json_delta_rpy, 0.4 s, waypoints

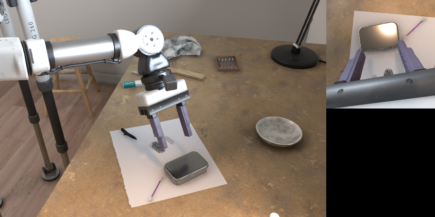R 804 199 84, 49 -4 -87, -7 -100 0, 60. Camera 1240 -197 592, -62 52 -59, 64 77 -1

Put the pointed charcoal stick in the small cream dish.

{"arm": {"position": {"x": -151.3, "y": -23.5, "z": -18.2}, "rotation": {"roll": -0.6, "pitch": -5.6, "yaw": 12.2}, "grip": 0.27}}
